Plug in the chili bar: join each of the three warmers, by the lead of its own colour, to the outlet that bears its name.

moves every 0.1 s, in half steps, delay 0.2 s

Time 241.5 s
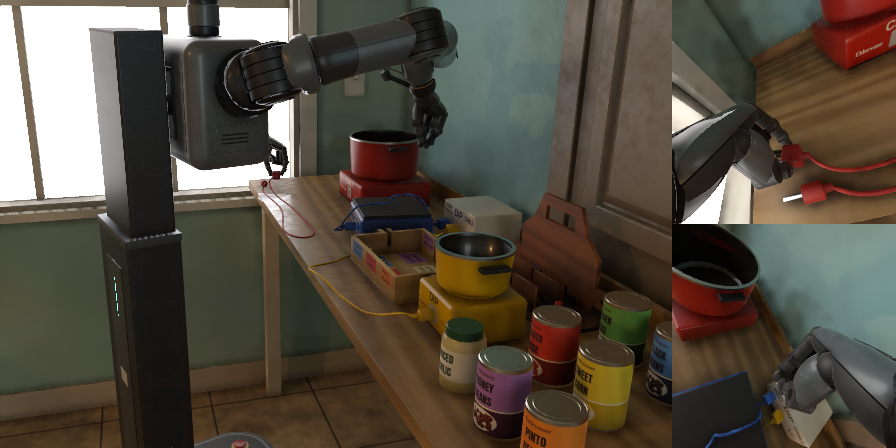C518 R562584678488598487567517572000t514538618i524548624m506551625r486543554e546515579 L456632801505598482410496457007t511470623i525436625m506456568r487459560e409547725

Rt504522492i499488495m500488493r500498505
Rt508541478i498476487m500478484 Lm500500497
Rt509543472i498475484m500477482r500500501 L500500500i497536480m500499498r500499499
Rt507534478i499480487m500482486r500501498
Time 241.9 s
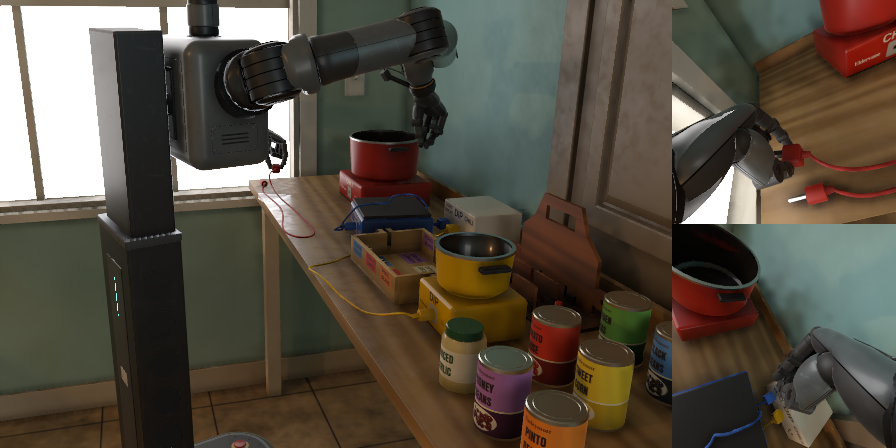C518 R562584678488598487567517572000t514543617i523546623m506548623r487542559e546515579 L456629800505598482410496457008t513470623i525436625m506456565r487458557e407545725

R500500500500502500500t507529481i499485490m500484489 L500498496
R498502501497508503500t504514491i500499498m500497496r500499501 L506496484
R496502502494516507500t501487502i502521505m500517503r500499505 L511492469t513464484
R494504502492526512500t499471505i503529505m500526504r500498509 L521486446
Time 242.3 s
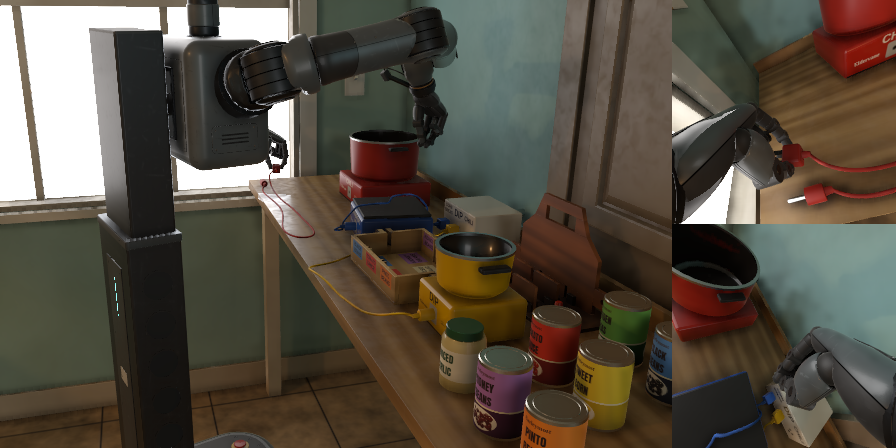C518 R562584678487598487569519570000t514545617i524547623m506549623r487542557e546515580 L457628799505598482410496457008t513470623i525436625m506455564r486458557e405543725

R493508503489536515500t499471505m500526504 L527482424
R493510503489542520500t499480503i501514500m500515501 L533480408
R493512503488548522500t501493501m500505500 L538478399
R490514502489550524500t501499501m500500499 L543478395
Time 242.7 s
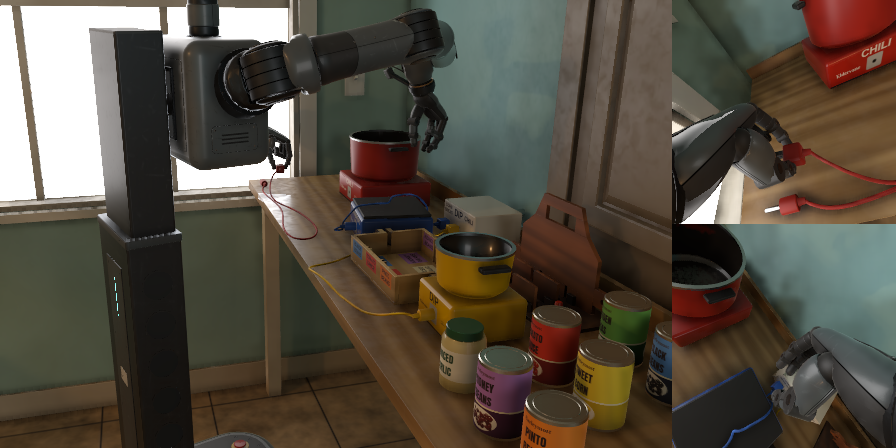C518 R560585679472595485581532550041t514519621i526575627m506576627r487540566e544516586 L462625785505598482410496456009t516471623i525436625m506455564r486458557e394532722

R490514502493550525500i500500499m500499499 L546478398499502498500
R490512502496550526500t501501501i500499499m500499499 L550478401497504497500
R492512501498550527500t501501501 L553476404497504497500
R490512502500548526500t501501501i500499499m500499500 L558476406498504496500
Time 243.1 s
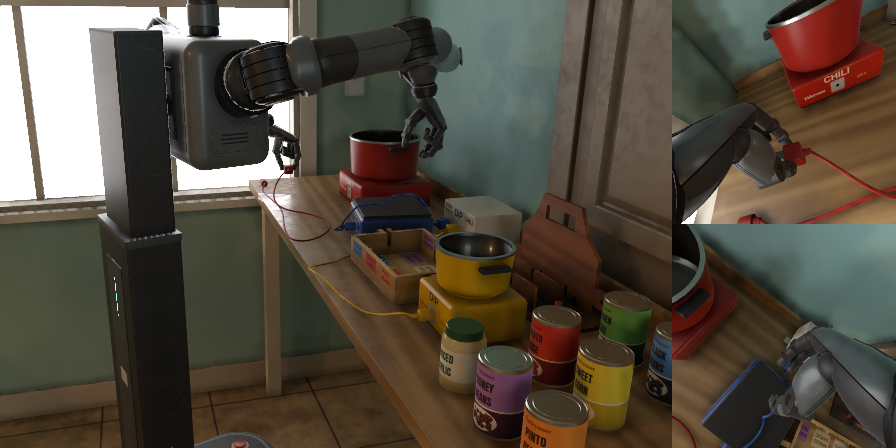C518 R557588680450586495585550516042t515517622i526576626m506576625r487540566e543521591 L471620763505598482410497457009t516471623i525436625m506455564r486458557e388522719

R489514500503548527500 L562478409498506494500
R488514498505550526500 L562478411497506493500
R488514496506550526500t501501500i500499499m500499499 L566476414496510491500
R487514499511550526500t501501501i500499500 L567476418496514486500e516504508
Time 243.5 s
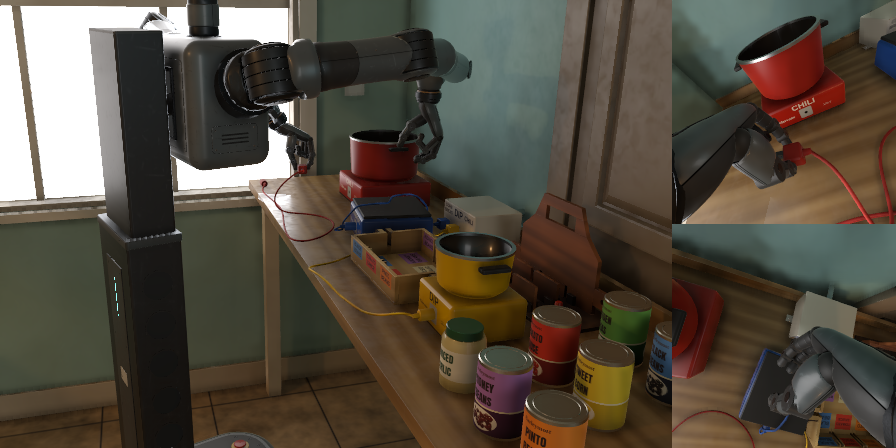C518 R555591681436574518573567487040t516518623i526575625m506575625r487540566e544526590 L484616744508598481408500461009t516471623i525436625m506455564r486458557e387521718

R487512499512548523500 L569478421496518484500e522510512
R487512499511544521500 L572476422494522481500
R488510498510536518500 L573480426493524479500
R490508498507526512500 L575478430493524477500
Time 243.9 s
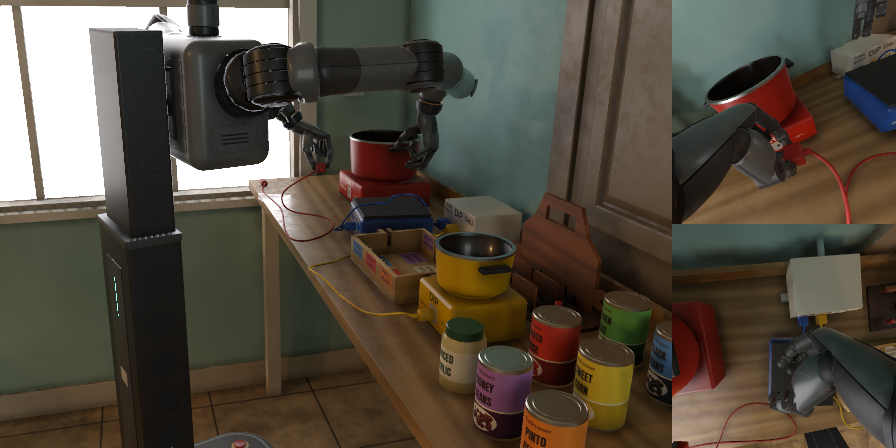C518 R552593682435560547553580470039t517519624i526574625m506574624r487540566e547530581 L499611726516596476404509473009t516471623i525436625m506455564r486458557e391523720

R496504500506516508500 L576478433493524479500
L577478442491522480500
R500500500 L581482449492522482500
L585482449490522482500
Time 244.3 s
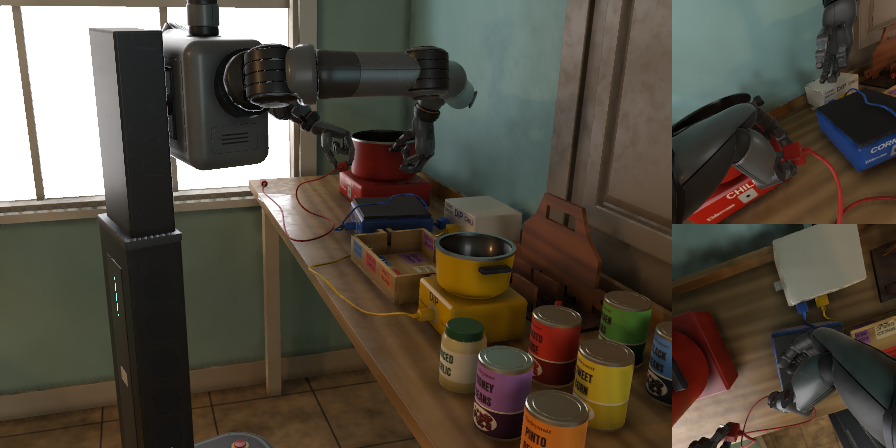C518 R551594682438553558543584467038t517519624i526574625m506574624r487540566e549532577 L518605710526590466403525491009t516471623i525436625m506455564r486458557e400528724

L585480449488524481500
L580480453490522480500
L572482459490520482500
L552486469493514488500
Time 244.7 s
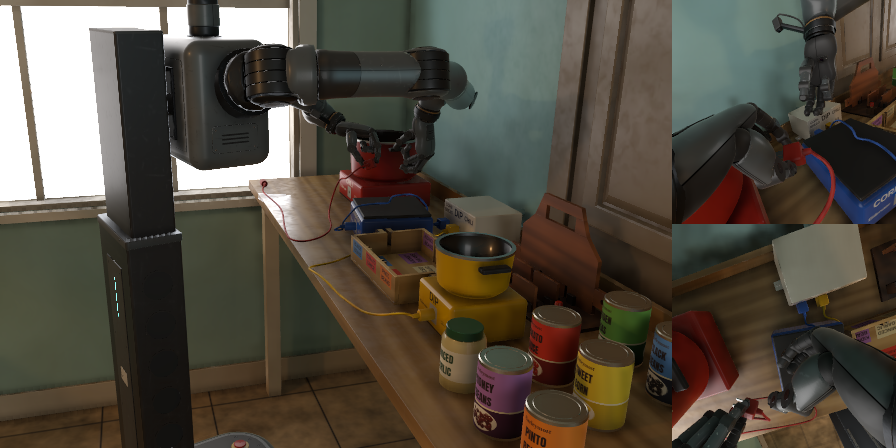C518 R551594682438554558543584467038t517519624i526574625m506574624r487540566e549532577 L534602700530584455407536504009t516471623i525436625m506455564r486458557e413542726

L533492480497508493500
L516496491498504496500
L503498497
hold
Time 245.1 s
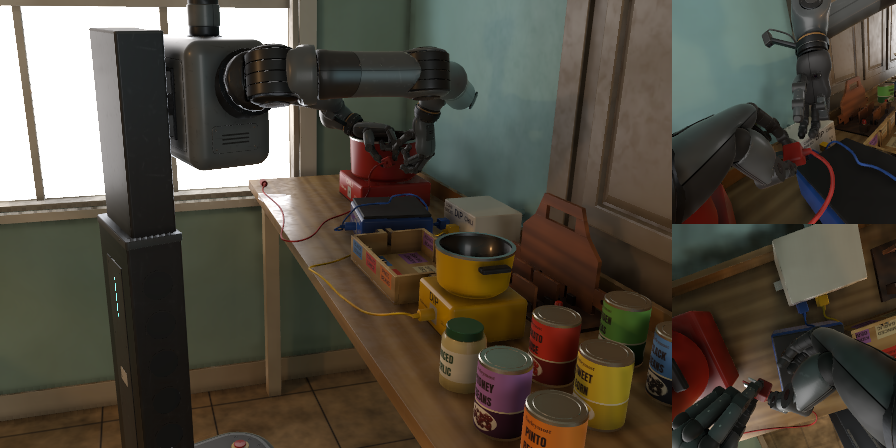C518 R551594682438554558543584467038t517519624i526574625m506574624r487540566e549532577 L542600695532580450410542510009t516471623i525436625m506455564r486458557e420551724

hold
Lt511463483
hold
R499502503
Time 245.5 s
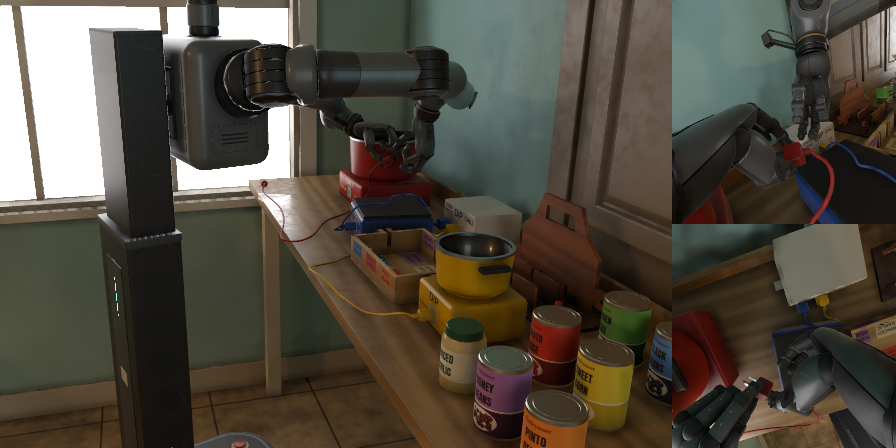C518 R551594682438554557543584467038t517519624i526574625m506574624r487540566e549532577 L542600695532580450410542510009t517471623i525436625m506455564r486458557e419551724

R494502507498496501500
R490504513494492502500
R486508519493490503500
R481512523493488503500
